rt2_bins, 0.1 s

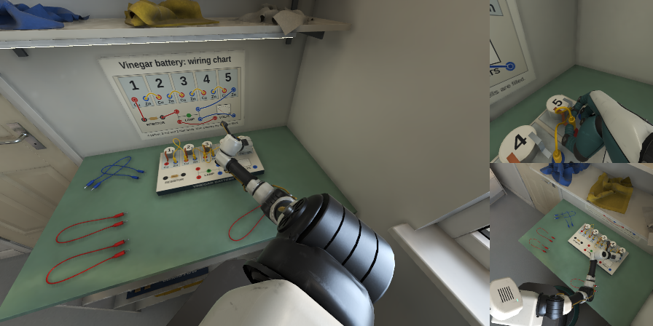R 500 -582 910, 53 -23 -82, -34 -94 4, 1, tips 20 34 107, 20 56 108, 6 45 63, -10 43 56, -22 42 51. Base. Head -50 45. Camera 52 -68 1483, 44 -54 -72, -77 -64 1

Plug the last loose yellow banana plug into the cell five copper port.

0 128 128 127 128 128 128 254 128 128 128 128 128 128 128 128 128 128 128 128 128 128 128 128 128 128 128 128
